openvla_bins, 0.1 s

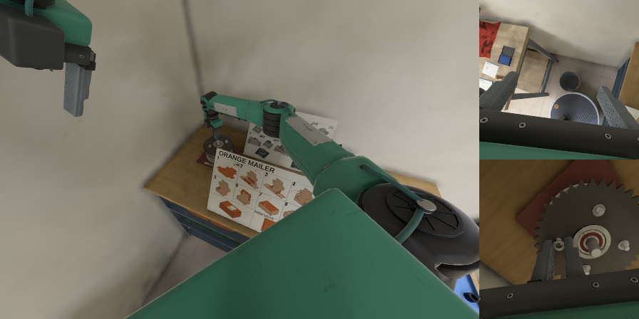R -136 -137 904, 1 65 76, 60 60 -53, 15. L -248 -51 172, -56 68 47, 25 -40 88, 110. Base. Head -30 49. Camera 715, 0 -66 -75

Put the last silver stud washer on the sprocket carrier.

128 128 128 128 128 128 21 128 128 128 128 128 128 255 128 128 128 128 128
